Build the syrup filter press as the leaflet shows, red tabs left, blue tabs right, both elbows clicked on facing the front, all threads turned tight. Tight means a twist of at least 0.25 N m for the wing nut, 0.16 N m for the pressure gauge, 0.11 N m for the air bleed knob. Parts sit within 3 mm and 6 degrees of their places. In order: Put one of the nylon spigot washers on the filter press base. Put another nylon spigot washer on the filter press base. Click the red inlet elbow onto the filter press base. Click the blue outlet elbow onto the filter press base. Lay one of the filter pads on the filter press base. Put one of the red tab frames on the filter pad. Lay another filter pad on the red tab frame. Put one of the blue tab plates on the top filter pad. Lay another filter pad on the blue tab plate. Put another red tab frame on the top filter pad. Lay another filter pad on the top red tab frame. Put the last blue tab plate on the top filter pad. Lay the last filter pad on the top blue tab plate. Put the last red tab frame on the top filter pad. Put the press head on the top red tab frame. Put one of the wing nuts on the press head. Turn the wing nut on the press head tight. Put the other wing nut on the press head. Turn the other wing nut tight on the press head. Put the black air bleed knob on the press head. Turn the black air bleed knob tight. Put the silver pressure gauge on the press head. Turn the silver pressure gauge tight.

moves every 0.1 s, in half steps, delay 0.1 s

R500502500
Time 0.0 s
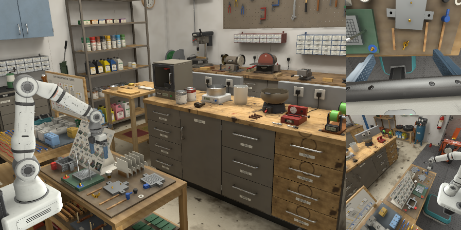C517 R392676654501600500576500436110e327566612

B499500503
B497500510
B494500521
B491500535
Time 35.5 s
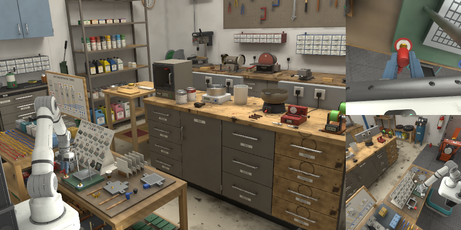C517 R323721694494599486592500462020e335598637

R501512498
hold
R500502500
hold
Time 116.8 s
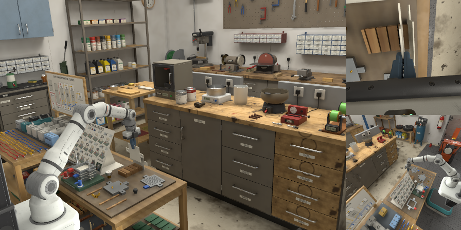C517 R430694722506600506571491570002e382611640

R473456452482530474500
R458476429475536466500
R448496413471538458500
R439508412472536451500
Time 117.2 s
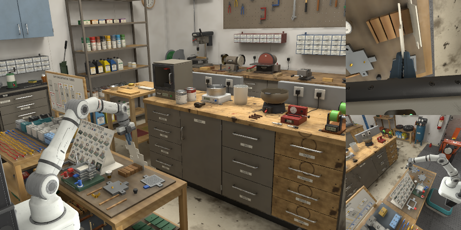C517 R424685711526596490582483554002e370601635

R430508417475530444500
R423506430483520440500
R418504443491508436500
R416504459499498434500
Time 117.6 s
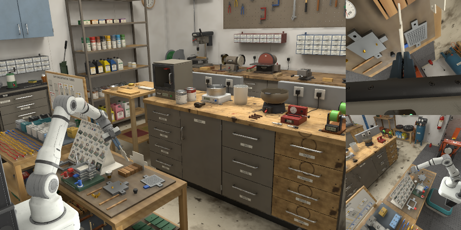C517 R411686697554579471581461543002e359597634

R414504471508488436500
R416502479517480440500
R416502485524472445500
R416502492529464452500
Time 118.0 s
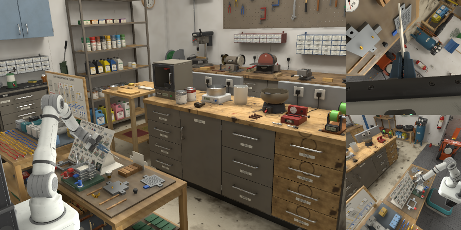C517 R393687690585548479552427545002e344596635

R416504495531460458500
R418502496532456467500
R418504496535452474500
R417506498538448483500
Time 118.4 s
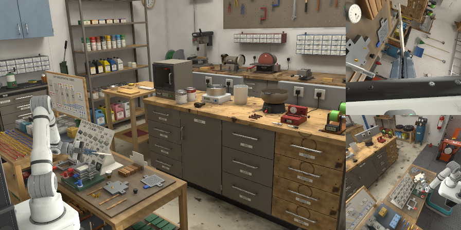C517 R373687689597518518511406534002e327597634

R417506498537446490500
R417508498536444499500
R418510496532446507500
R431518496524456508500
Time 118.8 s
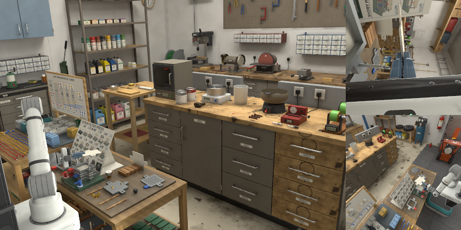C517 R355688689583503556497400509002e317598632

R450526497512468507500
R474522501505482504500
R493510500
hold
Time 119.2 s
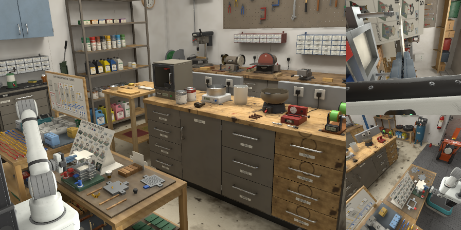C517 R346691688570500572500400500002e313601633

hold
R502506501500500500500
R503510502500498500500
R503518502
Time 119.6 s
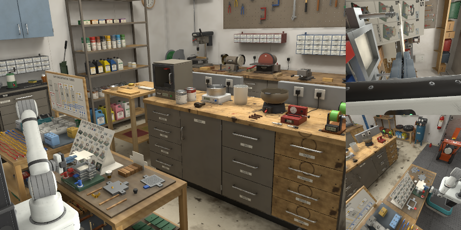C517 R347692688569500572500400500002e313602634

R503522500
R500526500
R500526500
R500522500
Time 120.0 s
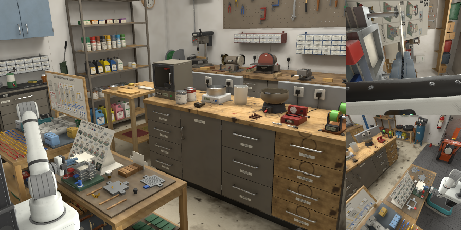C517 R347697688569500572500400500002e311606638

R500518500
hold
hold
hold
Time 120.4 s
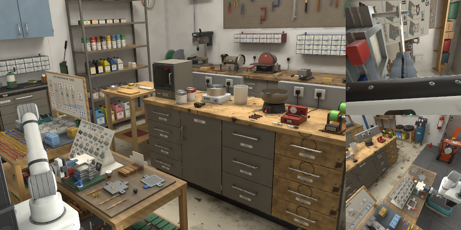C517 R347698688569498572500400498002e310608640

R500504500
R497500500
R497504500
R497508500
R500508500
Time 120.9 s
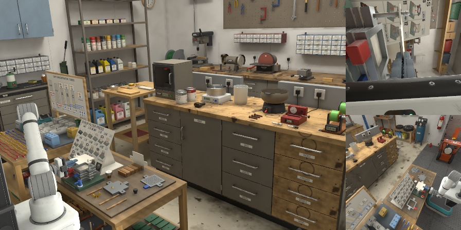C517 R347699688569500572500400500002e310607639

hold
hold
hold
R500512500496500505500
R500524500490500510500
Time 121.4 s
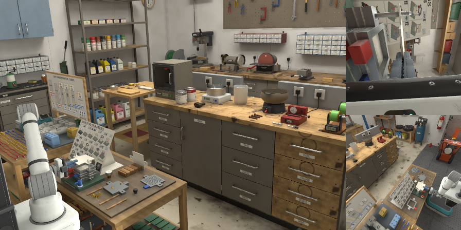C517 R347700688569502572501400501002e310608639

R500530500485500514500
R500528500482500517500
R500522500485500516500
R500518500489500512500
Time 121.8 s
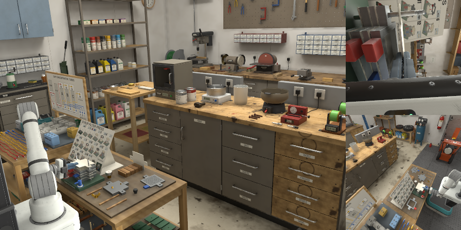C517 R347705688568515572511401510002e311605638

hold
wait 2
R501502498500500500511
hold
hold
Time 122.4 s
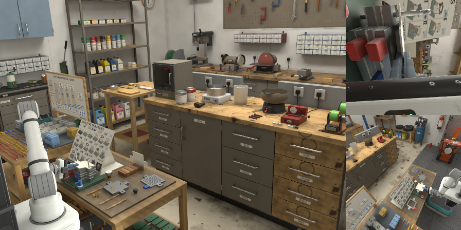C517 R347706689568520571514402514002e313603636

hold
hold
hold
R492500491498496499500
R475496476495490496500
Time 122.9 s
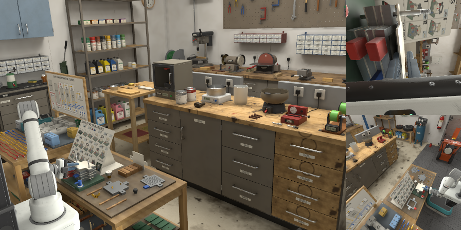C517 R347706688568520571514402514013e313603636

R482490457491496496500
R515482444484514495500
R558480436478534496500
R589478434477550500500
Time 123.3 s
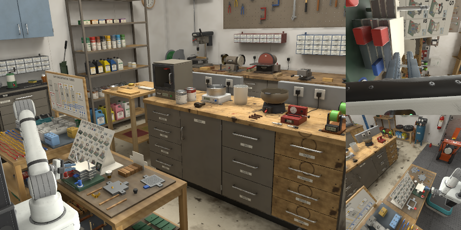C517 R345704681568523569512403521013e311599630

R602482437480558507500
R604486441482562514500
R601492448484564518500
R595498456488564523500
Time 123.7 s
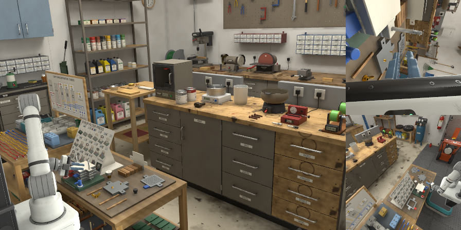C517 R367699666588537530529408528013e327590623

R591504466492562527500
R587508470497562530500
R587512478502560531500
R584518485503558532500
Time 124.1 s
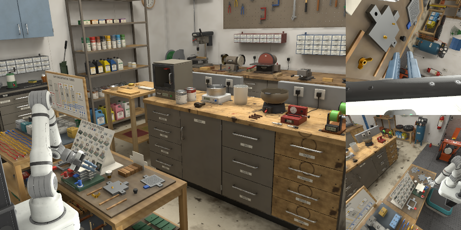C517 R386700659583555489556418513013e342587621

R584522491506556535500
R587524498512554537500
R592524501517552538500
R595526504521550538500
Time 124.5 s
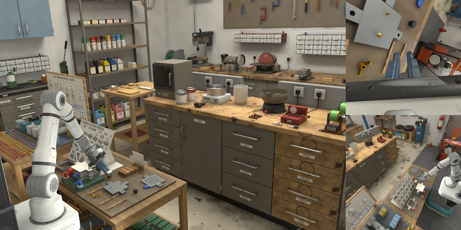C517 R402703657560572466573433486013e354588622

R598528506527546538500
R601526508532542534500
R604526511536536529500
R605524514539532524500
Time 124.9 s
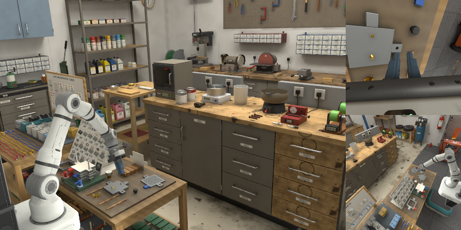C517 R425709658522592469576464446013e377593620

R606524515540530520500
R606524515541528516500
R590532513533520512500
R557544508520512510500
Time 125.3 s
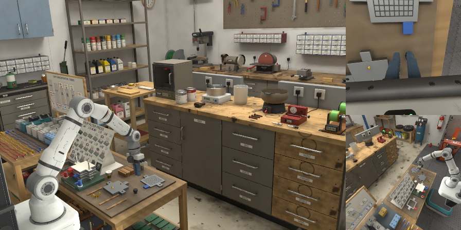C517 R447714661505600494566492425013e393599616

R524542505510506507500
R506524502
hold
hold
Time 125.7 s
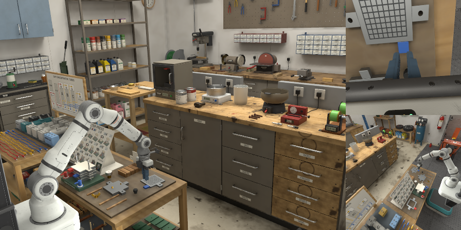C517 R453720662500600500563500422013e398603617

hold
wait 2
R497500500
hold
hold
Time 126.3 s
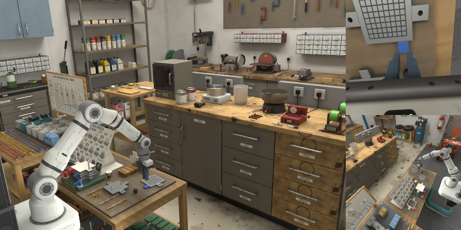C517 R452720662500600500563500422013e397602617

hold
R500512500500500500525
R500522500
R500532500
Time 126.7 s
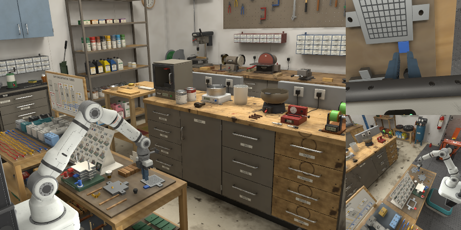C517 R452722662500600500563500422022e398603617

R500534500
R500538500
R500540500
R498540499
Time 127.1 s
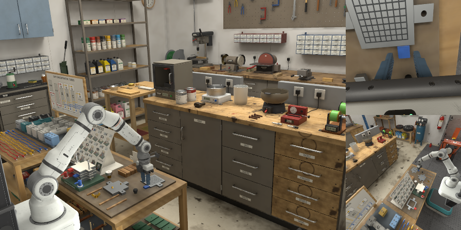C517 R452728662500600500563500422038e400606619

R500534500
R500522500
hold
hold
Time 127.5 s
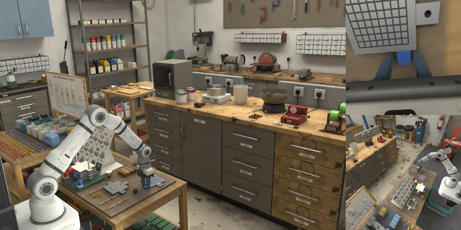C517 R452734662500600500563500422038e402609621

hold
R500500500500500500462
hold
hold
hold
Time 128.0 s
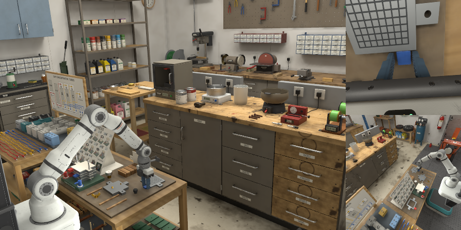C517 R452733662500600500563500422029e402609621

hold
hold
R500490500
R500470500
R485450504
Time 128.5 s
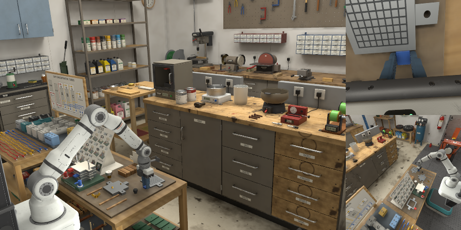C517 R452732662500600499563500422025e401608620

R455438506
R427440508501498498500
R410448510501496498500
R403454512503496500500
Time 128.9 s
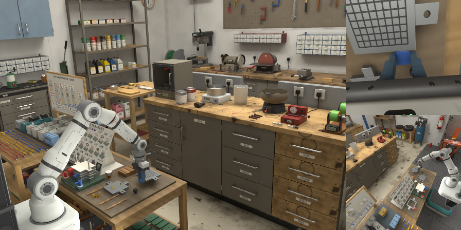C517 R444722663500600499563499423025e394601618

R402454514
R402452511502496501500
R402454511
R402454514
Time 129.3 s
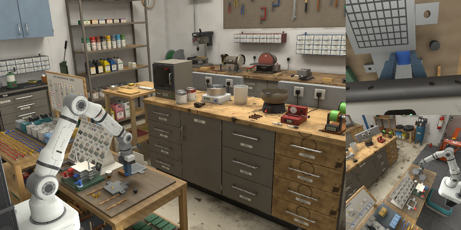C517 R424712666500600500566500424025e379591614

R402454514503498500500
R402454514503496500500
R402454511502496501500
R402454511502496501500
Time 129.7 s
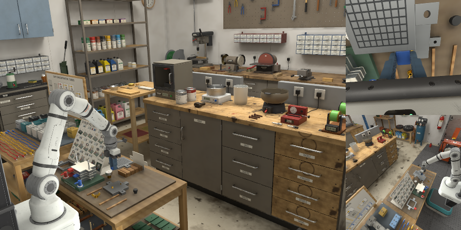C517 R401701669500600500567500426025e363583607

R402456514
R399458514503498500500
R399462514502498501500
R396468515502496501500
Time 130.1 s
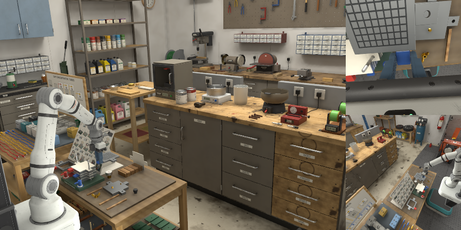C517 R380692672500600500569500428025e353579601

R395478514
R394486515503496500500
R392494514
R406504515502498501500
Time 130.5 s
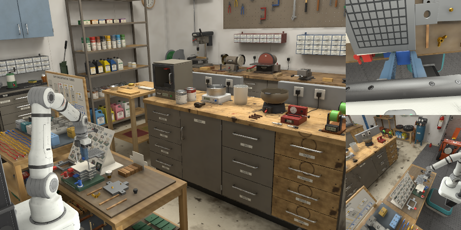C517 R359688674500600500571500430025e347578598

R433516510502498501500
R462520507
hold
hold
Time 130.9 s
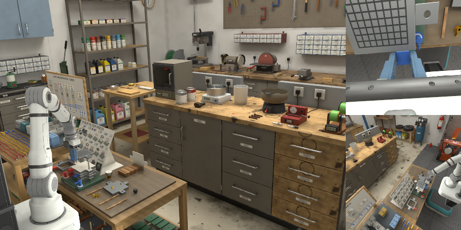C517 R346691676500600500572500430025e344579601

hold
hold
hold
R500502500
R500506503
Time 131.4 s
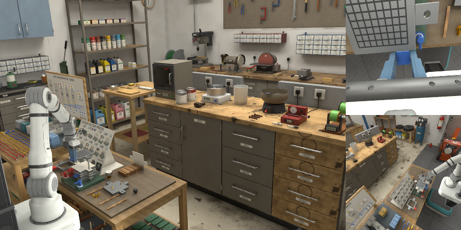C517 R346691676499600500572500430025e344579601

R500512503
R502518501
R501522498504500498500
R500524500
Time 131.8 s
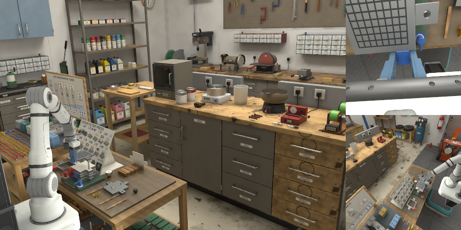C517 R346693677499600500572500430026e345579603

R500522500501500498500
R500518500
R500510500
hold
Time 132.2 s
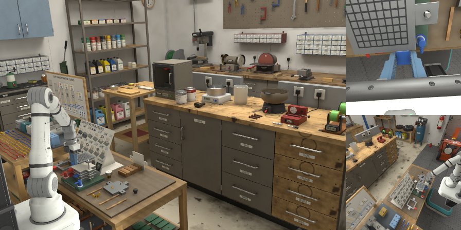C517 R346698677500600501572500430026e344580605

hold
R500498500
R498494499
R500498500
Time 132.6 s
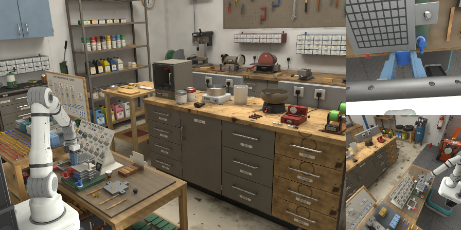C517 R346698676500600501572500430025e345580605

R500504500
hold
hold
hold
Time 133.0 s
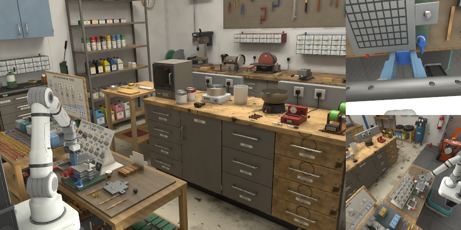C517 R346698676500600500572500430025e345580606

R500518500
R500538500
R500548500
R500544500
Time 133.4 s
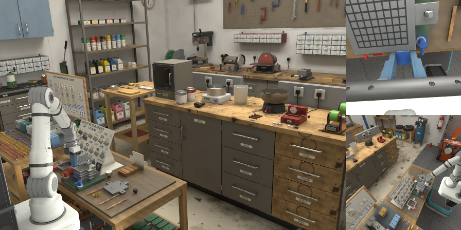C517 R346703676500600500572500430025e345582610

R500532500
R500520500
R500508500
R500502500
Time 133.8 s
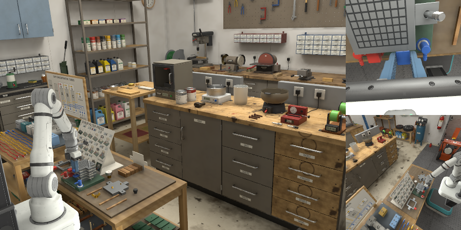C517 R346710676500600500572500430025e345583613

hold
hold
R500502500500500500512
hold
hold
